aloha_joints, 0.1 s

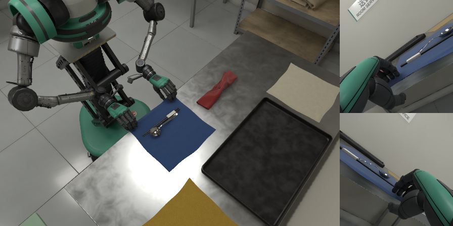R joints 36 45 -92 108 -55 -74 113, 445 -117 -1, 71 0 -70, 70 1 71, 23, tips 15 28 125, 21 66 125, 4 67 126, -13 66 122, -28 69 110. L joints 16 41 -65 109 -54 -60 99, 456 108 -6, 63 -2 -77, -77 -2 -63, 42, tips 15 -20 124, 21 -76 125, 4 -77 125, -12 -75 122, -28 -77 109. Torso joints 291. Base. Camera 1022 -481 1042, -39 42 -82, 73 68 0
[0.277, 0.717, -1.128, 1.896, -0.940, -1.042, 1.735, 0.44, 0.015, -0.020, 0.124, 0.021, -0.076, 0.125, 0.004, -0.077, 0.125, -0.012, -0.075, 0.122, -0.028, -0.077, 0.109, 0.625, 0.794, -1.601, 1.883, -0.963, -1.298, 1.968, 0.24, 0.015, 0.028, 0.125, 0.021, 0.066, 0.125, 0.004, 0.067, 0.126, -0.013, 0.066, 0.122, -0.028, 0.069, 0.110, 0.291, 0.000, 0.000, 0.000]

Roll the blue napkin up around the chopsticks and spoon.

[0.267, 0.717, -1.133, 1.889, -0.986, -1.047, 1.766, 0.39, 0.015, -0.023, 0.124, 0.021, -0.073, 0.125, 0.004, -0.074, 0.125, -0.012, -0.071, 0.122, -0.028, -0.073, 0.109, 0.626, 0.793, -1.601, 1.880, -0.958, -1.294, 1.969, 0.22, 0.015, 0.028, 0.125, 0.020, 0.065, 0.125, 0.004, 0.063, 0.124, -0.013, 0.067, 0.122, -0.028, 0.069, 0.110, 0.290, 0.000, 0.000, 0.000]
